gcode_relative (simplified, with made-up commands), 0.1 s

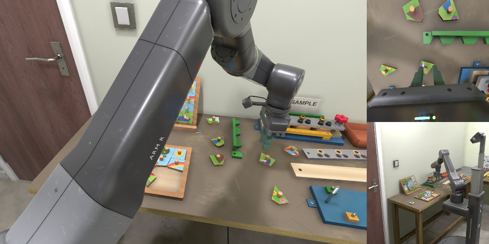R 566 -379 877, 0 0 -100, 100 8 0, 23. Base. Camera 27 -186 1331, 79 12 -60, 16 -99 2

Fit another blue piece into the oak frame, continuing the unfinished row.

G91 G1 X9.8 Y-21.2 Z-0.5 A-0.1 B0.0 C3.4 S23.3
